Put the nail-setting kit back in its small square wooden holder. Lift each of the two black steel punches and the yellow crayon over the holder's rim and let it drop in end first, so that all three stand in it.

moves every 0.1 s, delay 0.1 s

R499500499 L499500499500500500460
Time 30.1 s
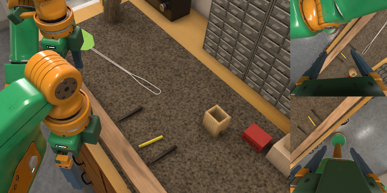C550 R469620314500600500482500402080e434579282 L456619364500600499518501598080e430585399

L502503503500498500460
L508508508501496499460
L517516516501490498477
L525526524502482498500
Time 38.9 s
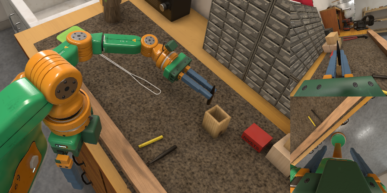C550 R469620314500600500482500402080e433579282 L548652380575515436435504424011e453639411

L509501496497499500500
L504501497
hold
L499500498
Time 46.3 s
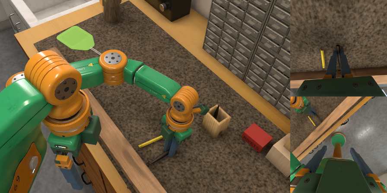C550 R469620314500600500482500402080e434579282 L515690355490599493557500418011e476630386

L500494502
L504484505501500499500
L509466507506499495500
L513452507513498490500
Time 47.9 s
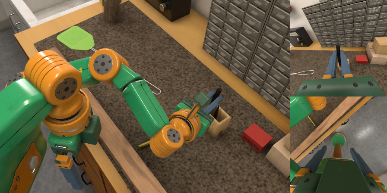C550 R469620314500600499482500402080e433579282 L546641371562524575576506435011e478611364

L515501507511501488500
L511501505506501493500
L505501502
L501501501
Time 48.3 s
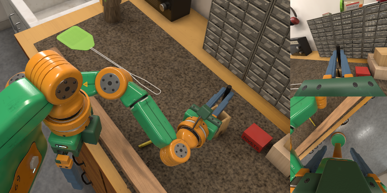C550 R469620314500600500482500402080e433579282 L552641373564507576576503435011e479617361

hold
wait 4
L498500500
hold
hold
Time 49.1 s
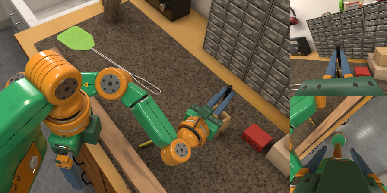C550 R469620314500600500482500402080e433579282 L552642374564508576576503435011e479618361

hold
L499508500
L499518501
L499524501
L498527501
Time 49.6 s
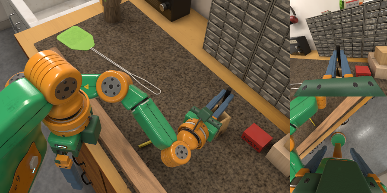C550 R469620314500600500482500402080e433579282 L552647374564508576576503435011e480622360

L498529500
L498530499
L498528499
L498525499500501500500
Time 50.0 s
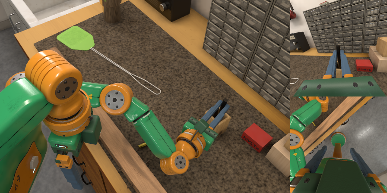C550 R469620314500600500482500402080e433579282 L552660374564508576577503436011e480631357

L498518499
L498511499
L498507500
L498504500500500500515
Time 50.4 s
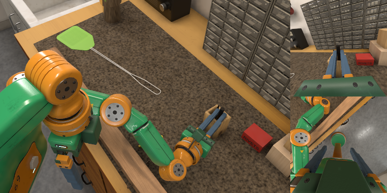C550 R469620314500600500482500402080e433579282 L552667374565508576576503435011e479636356

hold
hold
hold
hold
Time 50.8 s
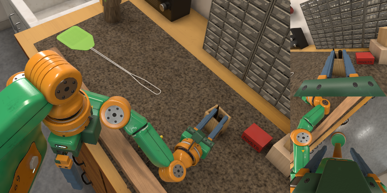C550 R469620314500600500482500402080e433579282 L552668374564508576576503435026e479637355

hold
L496492498
L494484496499500501500
L489479494496499505500
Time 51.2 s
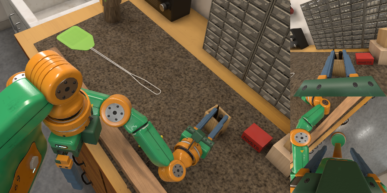C550 R469620314500600500482500402080e433579282 L551665373565509576576503435026e479633357

L484477493492499511508
L481480494487499518500
L479486496483500524500
L477492496480501527500
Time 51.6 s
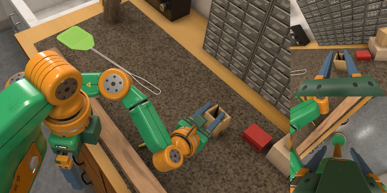C550 R469620314500600500482500402080e433579282 L544657371559537572574511433034e479617366

L476496496480501527500
L474500495480502526500
L471504496479503526500
L469509497479503526500
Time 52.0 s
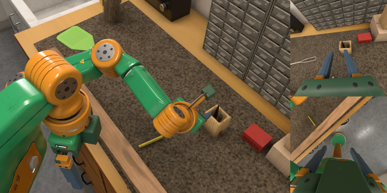C550 R469620314500600500482500402080e434579282 L533657369539576552564518426034e476610377

L468513497478504526500
L468517497478504525500
L468520498478505524500
L469522498477505523500
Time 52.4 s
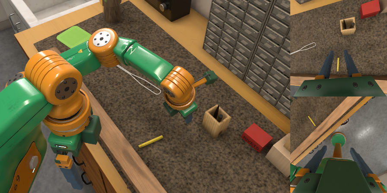C550 R469620314500600500482500402080e434579282 L521663369510597523552514416034e474612385

L471523498477505522500
L475524498480504519500
L480523498484503516500
L484520498490502510500
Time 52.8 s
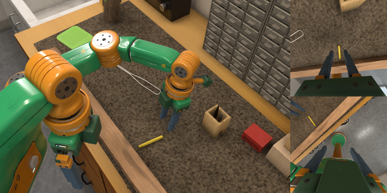C550 R469620314500600500482500402080e433579282 L511674369482598494544502410034e474619390

L488516498494502505500
L493509498
L496504499
hold
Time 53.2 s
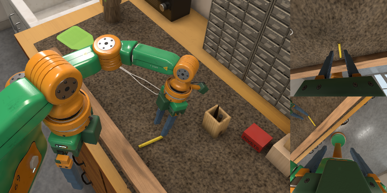C550 R469620314500600500482500402080e433579282 L508678368477597489542499409034e473622392

hold
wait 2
L497512497500499500500
L495524494
L495526495
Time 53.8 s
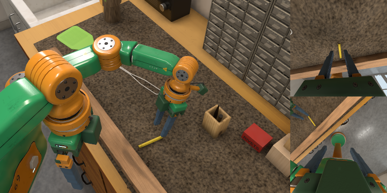C550 R469620314500600500482500402080e433579282 L507682368477597489543500410034e473625392

L496521497500500500500
L497513498
L498506499
hold
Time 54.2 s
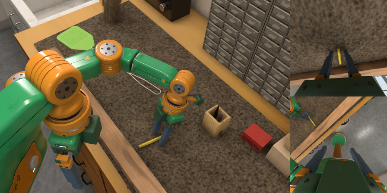C550 R469620314500600500482500402080e433579282 L507690366476597489543500410034e473627392

hold
hold
L499501499501499500466
hold
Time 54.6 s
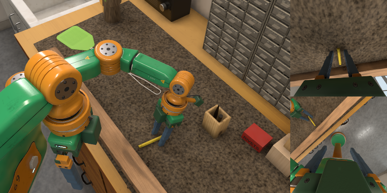C550 R469620314500600500482500402080e434579282 L507690366477597489543500410026e473627392

hold
hold
L498501501500500500500
hold
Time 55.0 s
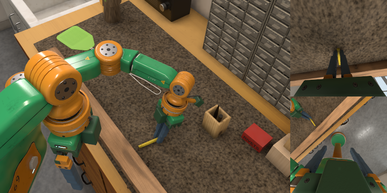C550 R469620314500600500482500402080e434579282 L507690366477597489544500410009e473627392

hold
hold
L501494501
L504484503501500499500
L509467505506499495500
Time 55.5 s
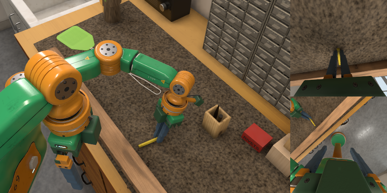C550 R469620314500600499482500402080e434579282 L507688367477597489544500410009e473626392

L513452506513497489500
L516446504519495483500
L518446503523493479500
L521451503524493477500
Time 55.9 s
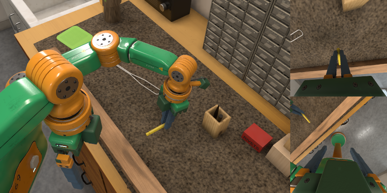C550 R469620314500600500482500402080e433579282 L514669370496600508550509414009e472614390

L524455504524493476500
L528461504523493474500
L531466504522494473500
L534473504522495472500
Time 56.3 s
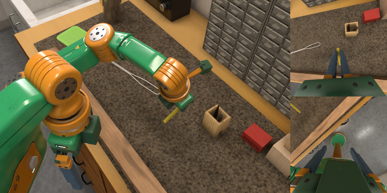C550 R469620314500600499482499402080e434579282 L525651371528586542564516424009e473607382

L537479505522496472500
L538485505521497472500e508505476
L537490505519498472500
L533496505516500475500
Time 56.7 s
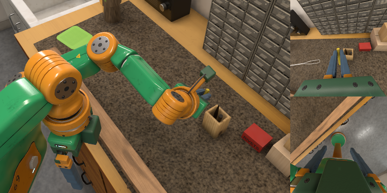C550 R469620314500600499482499402080e433579282 L541643374552553566574509434009e476609371

L527499504513501480500
L519501502509501487500
L512501501505501493500
L506501500
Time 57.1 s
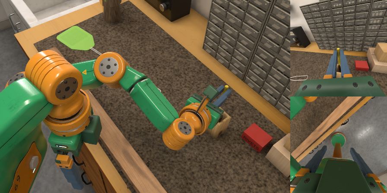C550 R469620314500600499482500402080e433579282 L552643376562528574576501435009e479615366

L502501499
hold
hold
L494503500
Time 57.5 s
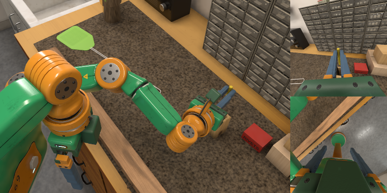C550 R469620314500600500482500402080e433579282 L554643376563526573576501435009e479616365

L489507500
L489514500499499499500
L491521501
L495527500
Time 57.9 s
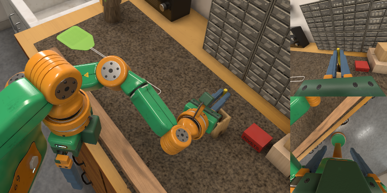C550 R469620314500600500482500402080e433579282 L550649376563526574576499435009e479617368

L497530499
L498527499
L498521499
L498513499500501500500
